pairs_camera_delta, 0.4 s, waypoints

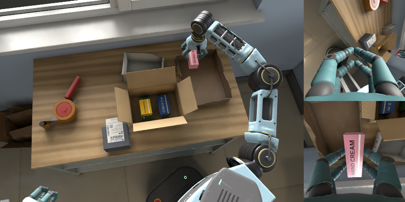R 188 -215 1097, -1 35 94, -100 7 -4, 34, tips 19 -25 131, 19 25 131, -19 25 131, -19 -25 131. L -353 324 824, 24 -19 95, 34 -90 -27, 0, tips 19 5 130, 19 -8 130, -19 -7 130, -19 7 130. Base. Camera 1156, 0 -36 -93

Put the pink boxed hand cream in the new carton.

R: position x=-70 y=+70 z=-70 rotation rx=-0.3 ry=+0.2 rz=-0.2 grip=-15 thumb thumb_x=+0 thumb_y=+8 thumb_z=-2 index index_x=+0 index_y=-14 index_z=-4 middle middle_x=+0 middle_y=-14 middle_z=-4 ring ring_x=+0 ring_y=+13 ring_z=-4 | L: position x=+0 y=+1 z=+0 rotation rx=-0.2 ry=-0.2 rz=+0.3 thumb thumb_x=+0 thumb_y=-1 thumb_z=+0 index index_x=+0 index_y=+4 index_z=-1 middle middle_x=+0 middle_y=+3 middle_z=-2 ring ring_x=+0 ring_y=-5 ring_z=-1 | base forward=+0 left=+0 turn_left=+0.0
